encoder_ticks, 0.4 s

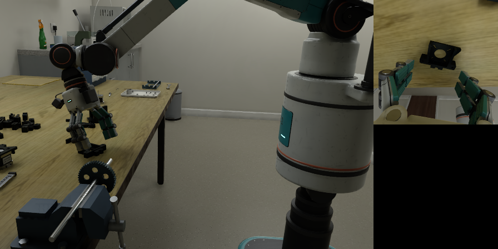R joints -10 75 130 15 110 36, 719 184 44, -39 17 -91, -40 -92 0, 99. Torso joints 147. Camera 415 1008 362, 5 -95 -30, -100 -7 4
1932,2897,3531,2214,3302,2461,99,147

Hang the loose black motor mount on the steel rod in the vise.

1932,2921,3534,2211,3305,2456,97,147
